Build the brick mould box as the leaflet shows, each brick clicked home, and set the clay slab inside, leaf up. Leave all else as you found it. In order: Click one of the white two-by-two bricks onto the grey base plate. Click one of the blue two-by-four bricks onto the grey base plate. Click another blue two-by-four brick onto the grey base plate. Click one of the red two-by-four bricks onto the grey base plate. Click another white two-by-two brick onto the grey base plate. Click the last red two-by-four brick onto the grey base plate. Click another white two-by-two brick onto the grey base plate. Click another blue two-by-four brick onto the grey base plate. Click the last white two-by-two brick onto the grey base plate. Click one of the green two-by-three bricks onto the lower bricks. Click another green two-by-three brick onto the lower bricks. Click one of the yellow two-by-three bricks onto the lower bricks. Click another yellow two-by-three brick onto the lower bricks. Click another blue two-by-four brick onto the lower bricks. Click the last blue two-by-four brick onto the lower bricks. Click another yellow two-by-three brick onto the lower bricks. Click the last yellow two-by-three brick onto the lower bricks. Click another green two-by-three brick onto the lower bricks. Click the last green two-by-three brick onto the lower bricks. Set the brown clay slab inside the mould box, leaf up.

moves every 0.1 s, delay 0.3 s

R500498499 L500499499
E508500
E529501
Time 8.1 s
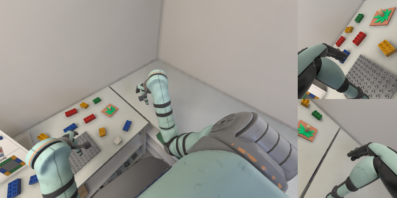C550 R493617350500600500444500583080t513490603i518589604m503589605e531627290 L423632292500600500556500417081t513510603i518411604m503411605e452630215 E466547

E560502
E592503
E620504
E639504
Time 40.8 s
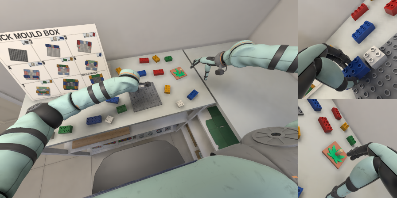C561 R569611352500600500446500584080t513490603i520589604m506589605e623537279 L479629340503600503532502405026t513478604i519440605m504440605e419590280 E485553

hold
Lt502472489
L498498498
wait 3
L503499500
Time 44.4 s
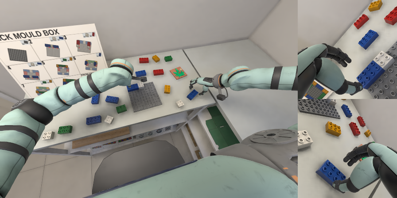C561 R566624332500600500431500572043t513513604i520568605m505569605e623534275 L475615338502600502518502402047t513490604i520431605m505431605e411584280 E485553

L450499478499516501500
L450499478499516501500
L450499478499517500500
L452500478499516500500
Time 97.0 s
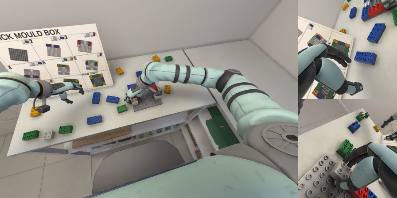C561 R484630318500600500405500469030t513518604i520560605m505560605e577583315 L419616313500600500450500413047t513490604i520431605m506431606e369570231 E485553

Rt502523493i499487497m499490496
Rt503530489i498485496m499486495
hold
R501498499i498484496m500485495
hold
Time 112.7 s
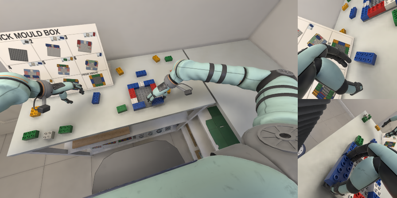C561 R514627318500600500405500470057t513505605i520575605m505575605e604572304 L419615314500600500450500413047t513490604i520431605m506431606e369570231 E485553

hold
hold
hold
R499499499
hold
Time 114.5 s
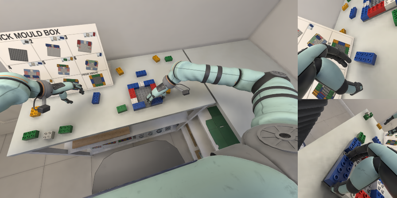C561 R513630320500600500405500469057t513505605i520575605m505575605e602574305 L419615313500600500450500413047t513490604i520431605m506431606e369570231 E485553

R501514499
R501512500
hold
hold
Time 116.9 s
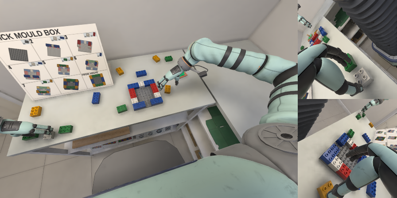C561 R527615332500600500405500470078t513494605i520584605m505585605e609562302 L392623274501600500402501481050t513492604i520429605m506429606e366555204 E485553

L499505500500501500500t500497500i500503500m500503500
L499512501t500496500i500502500m500502499
L499515500t501488499i500505500m500505499
R500499499 L500514499t500496500m500504500
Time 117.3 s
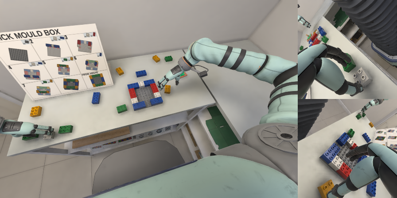C561 R528615333500600500405500470078t513494605i520584605m505585605e609562302 L392624274500600500402500481050t513492604i520429605m506429606e366555204 E485553

L501510499500500501500t500496500i500505500m500505500
L501505499t499498501i500505500m500504501
Li500505500m500505500
L501499499t500497500i500505500m500505500
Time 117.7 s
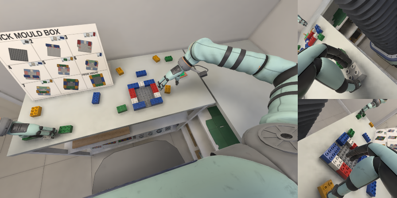C561 R528615333500600500405500470078t513494605i520584605m505585605e609562302 L392631274500600500402500482038t513484604i520434605m505434605e367561205 E485553

Lt500496500i500505500m500505500
Lt500495500i500505500m500505500
Lt500498500i500501500m500501500
L500497499t501486497i500506499m500506498
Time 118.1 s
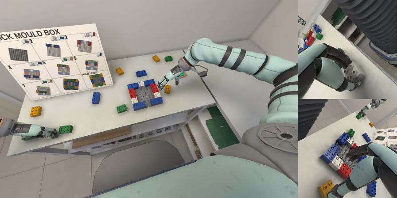C561 R528615333500600500405500470078t513494605i520584605m505585605e609562302 L392632274500600500402500482031t513482605i520439605m505440605e367562205 E485553

L500489499t503475491i499511496m499511495
L502479500t503469488i498515495m499514494
L509471502m499514494
L518468505t503470488i498517495m499516494
L531473511
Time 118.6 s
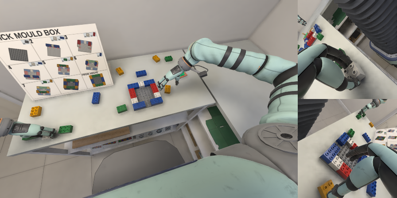C561 R528615333500600500405500470078t513494605i520584605m505585605e609562302 L392630274500600500402500482027t513480605i520441605m506441605e367561205 E485553

L539482514500500499500m500516494
L526490510
L509496503
hold
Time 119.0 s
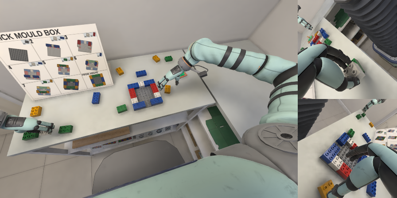C561 R528615333500600500405500470078t513494605i520584605m505585605e609562302 L400618277499600500402499482026t513479604i519441605m504441605e366555207 E485553

hold
L522499507
L544499516
L551498520
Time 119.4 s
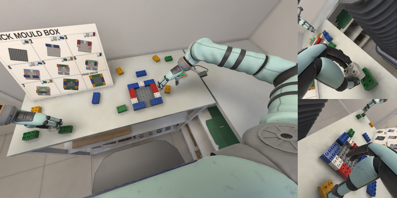C561 R528615333500600500405500470078t513494605i520584605m505585605e609562302 L407616279500600500402500482026t513480604i520441605m506441605e366557209 E485553

L551497519501499500500
L546497516501495500500
L539498513502490499500
L533498510502486499500
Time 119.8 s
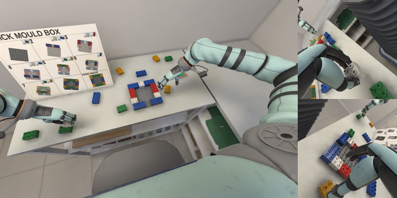C561 R528615333500600500405500470078t513494605i520584605m505585605e609562302 L419616284500600500402500482026t513480604i520441605m506441605e366565219 E485553

L529498509502483500500
L527498510503481501500
L527499509502481501500
L528499509502482500500e514520522
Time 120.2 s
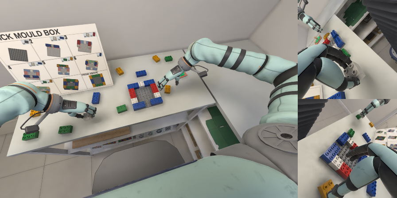C561 R528615332500600500405500470078t513494605i520584605m505585605e609562302 L437616291500600501404500472026t513480604i520442605m506441605e369573231 E485553

L528498509502482500500e518522524
L527498509502481501500
L527498509502481501500
L528498510502481501500
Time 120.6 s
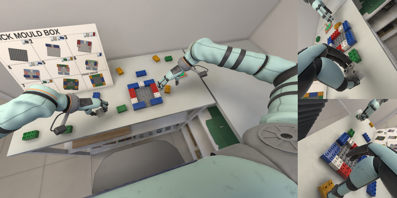C561 R528615332500600500405500470078t513494605i520584605m505585605e609562302 L451616296498600503417500444026t513480604i520442605m506441605e374579240 E485553

L528498510502481501500
L528498509502481501500
L527498509501482502500
L527499509501482502500
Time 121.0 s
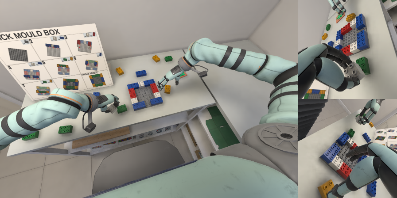C561 R528615332500600500405500470078t513494605i520584605m505585605e609562302 L461616301496600504434500425026t513480604i520442605m506441605e384587253 E485553

L527499509501481502500
L527498509501481501500
L527498509501482501500e544507519
L527498508501482502500
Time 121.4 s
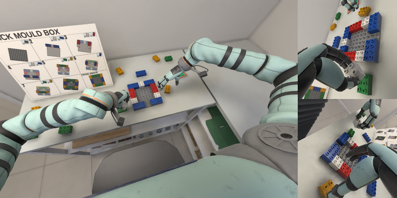C561 R528615332500600500405500470078t513494605i520584605m505585605e609562302 L473616305492600503458500409026t513480604i520442605m506441605e399592267 E485553

L527498509501481502500
L527499509500481501500e540487520
L526500509500482501500e534471525
L524505508500482502500e532466523
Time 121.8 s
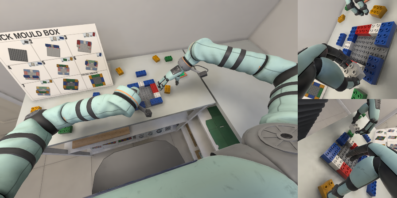C561 R528615332500600500405500470078t513494605i520584605m505585605e609562302 L486616310489599501486500401026t513480604i520442605m506442605e419594276 E485553

L520510507500482501500e530469518
L511513504500487500500e520480510
L504513500500493500500e509490504
L500508498e503497501
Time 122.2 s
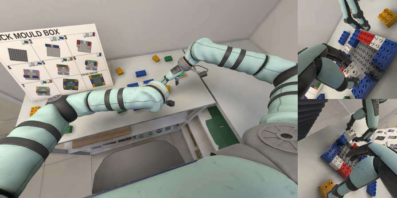C561 R528615332500600500405500470078t513494605i520584605m505585605e608562302 L499618315485599497518500402026t513480604i520442605m506442605e436584286 E485553

hold
hold
hold
L499500498501500500500e501497501
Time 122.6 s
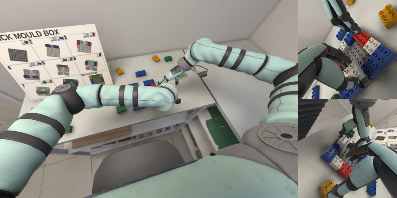C561 R527615332500600500405500470078t513494605i520584605m505585605e608562302 L502623316484599495531500405026t513480604i520442605m506442605e441578289 E485553

L499501496501500501500e501494502
L499501497e501494503
L499501498e501495502
L499502499e501498501
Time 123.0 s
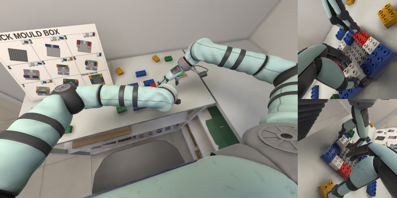C561 R527615332500600500405500470078t513494605i520584605m505585605e608562302 L502624316485599495531500405026t513480604i520442605m506442605e441577289 E485553

Le501501499
L501500499
L502499499
L501499499501500499500
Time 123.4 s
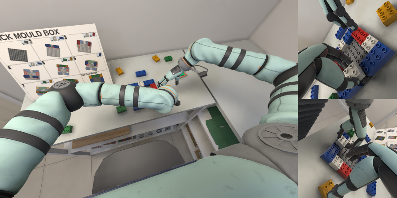C561 R527615332500600500405500470078t513494605i520584605m505585605e608562302 L502625316484599496530501405026t513480604i520442605m506442605e442575290 E485553

L499499499501500497500
L497501498502500493500
L496503497503500490500
L496504497503500491500
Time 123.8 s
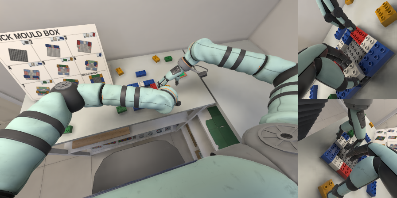C561 R527615332500600500405500470078t513494605i520584605m505585605e608562302 L502626316484599496531501405026t513480604i520442605m506442605e442576290 E485553

L497504498502500494500
L499503498501500497500
L499500499
hold
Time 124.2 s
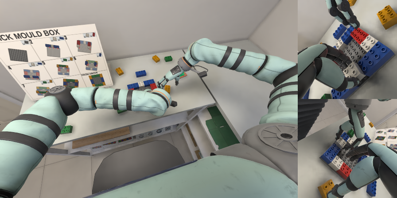C561 R527615332500600500405500470078t513494605i520584605m505585605e608562302 L502627316495600499531501405026t513480604i520442605m506442605e436580288 E485553

hold
hold
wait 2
L499499499
hold
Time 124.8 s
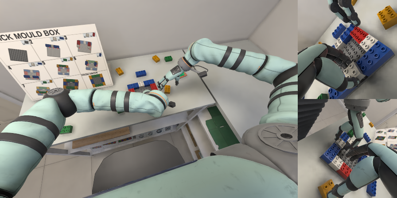C561 R527615332500600500405500470078t513494605i520584605m505585605e608562302 L502629316499600501531501405026t513480604i520442605m506442605e435581288 E485553

hold
L499498498
hold
L499499499
L499500499
L500501498
L500501498
L499501499
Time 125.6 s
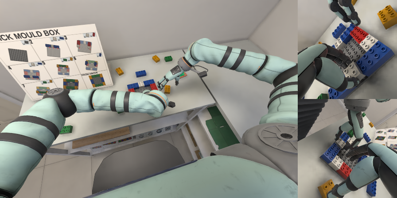C561 R527615332500600500405500470078t513494605i520584605m505585605e608562302 L501629316499600501531501405026t513480604i520442605m506442605e434581287 E485553

L499501499
L499502499
L499505499i498515496
L499507499
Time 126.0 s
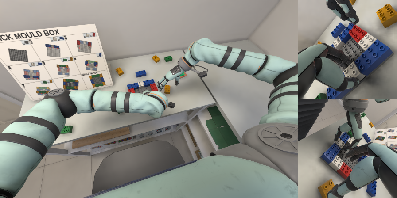C561 R527615332500600500405500470078t513494605i520584605m505585605e608562302 L501630316499600500531501405026t513480604i520442605m506442605e434581287 E485553

L499507499
L499507498
hold
hold
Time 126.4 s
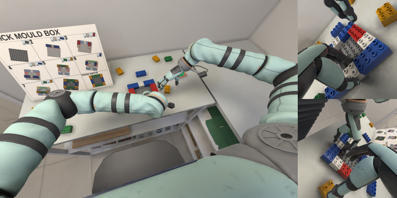C561 R527615333500600500405500470078t513494605i520584605m505585605e608562302 L501631316499600501531501405026t513480604i519442605m506442605e435582287 E485553

L499502499t501484496i499508498m499508498
L499498499t500499500i500501500m500501500
L499498498t500501500i500499500m500499500
L499498498t500501500i500498500m500498500
L499496498t500501500i500498500m500498500
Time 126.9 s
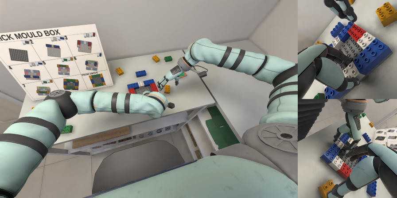C561 R527616333500600500405500470078t513494605i520584605m505585605e608563302 L501631316499600501531501405026t512480604i519442605m506442605e435582287 E485553

L500493498t500502500i500497500m500497500
L500486499501501500500t500509500i500492500m500492500
L498478499500502500500i500491500m500491500
L488473502500508500500t500506500i500494500m500495500
